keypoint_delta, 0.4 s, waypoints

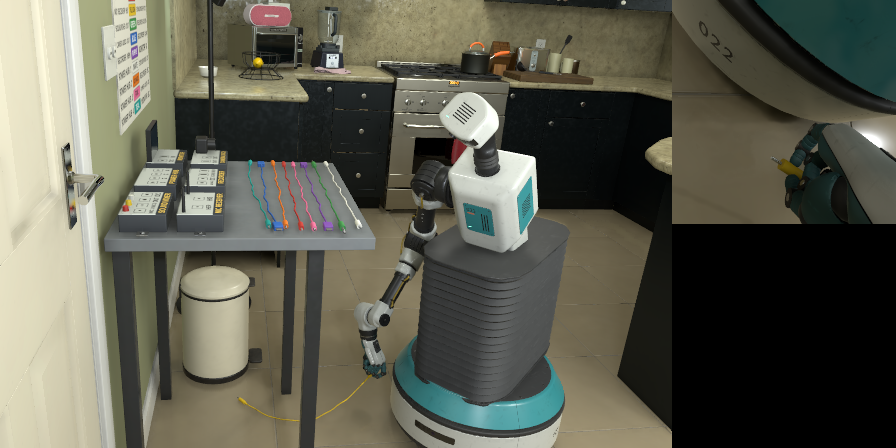R 173 1222 1847, -39 91 16, 75 42 -51, 0, tips 11 60 112, 16 81 108, 6 45 74, -10 40 65, -21 39 58. Base. Camera 1338, 2 34 94, 100 -6 0

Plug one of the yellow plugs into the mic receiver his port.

R500498500t503511492i500495500m501499500r500500500l500500500
